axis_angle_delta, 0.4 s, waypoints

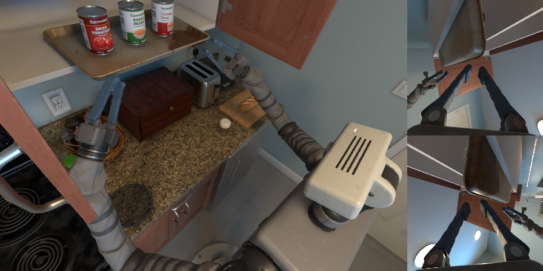R 600 -151 1431, 35 74 57, 25 52 -82, 26. L 571 215 1432, 46 -67 58, -33 48 82, 17. Camera 112 377 1768, 43 -51 -75, -66 -74 12

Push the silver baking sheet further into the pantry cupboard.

right position: -0.1 0.2 0.0; rotation: -0.43 0.80 -0.42 0.2; gripper: 0.0
left position: 0.0 -0.2 0.0; rotation: 0.71 0.12 -0.70 0.4; gripper: 0.0
